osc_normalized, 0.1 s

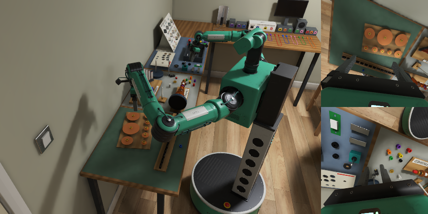R 649 -409 146, 13 20 -97, -79 61 2, 32. L 498 456 284, 0 0 -100, 55 -84 0, 110. Base. Camera -252 1263 1116, 46 -63 -62, -80 -59 1

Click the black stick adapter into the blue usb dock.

[0.087, 0.116, -0.111, 0.029, -0.031, 0.019, 0.41, 0.000, 0.000, 0.000, 0.000, 0.000, 0.000, -1.00, 0.000, 0.000, 0.000]
